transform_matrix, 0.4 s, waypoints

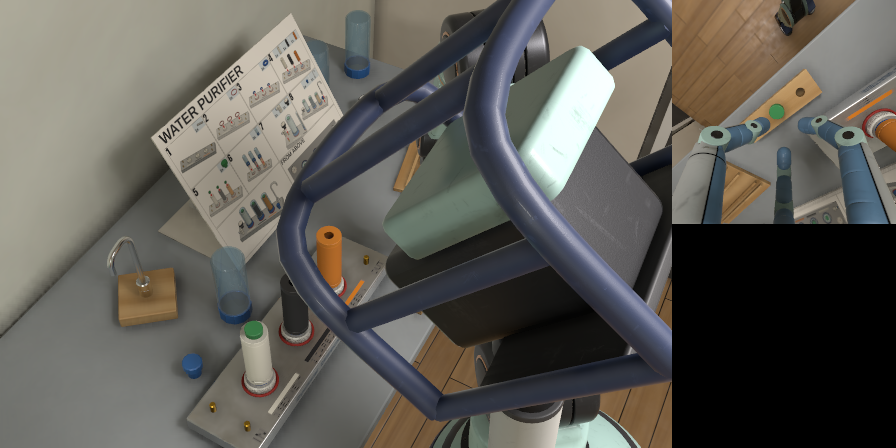R 256 -322 108, 0 1 -100, 94 35 1, 37, tips 0 -27 147, 23 13 147, -23 13 146. Base. Camera -69 547 1189, 34 -57 -75, -86 -50 0
matrix: -0.348 0.938 0.001 0.256 0.938 0.348 0.012 -0.322 0.011 0.005 -1.000 0.108; gripper: 0.037; thumb: 0.000 -0.027 0.147; index: 0.023 0.013 0.147; middle: -0.023 0.013 0.146
base: 0.000 0.000 0.000

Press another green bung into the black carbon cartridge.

matrix: -0.261 0.965 0.005 0.251 0.965 0.261 0.003 -0.334 0.002 0.005 -1.000 0.064; middle: -0.022 0.013 0.146
